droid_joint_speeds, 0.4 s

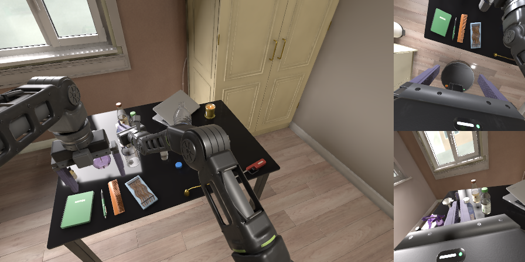R joints -13 60 -6 76 -7 -24 -7, 838 -8 234, 91 30 -29, 29 -95 -6, 8. L joints -60 19 -39 93 -7 80 23, 457 75 375, 0 0 -100, 0 -100 0, 110. Torso joints 567. Camera 50 -34 834, 69 -31 -66, -41 -91 0

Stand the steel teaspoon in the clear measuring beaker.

[-0.05, 0.17, -0.08, -0.08, 0.12, -0.32, -0.10, 1.00, 0.00, 0.00, 0.00, 0.00, 0.00, 0.00, 0.00, 0.00, 0.000]
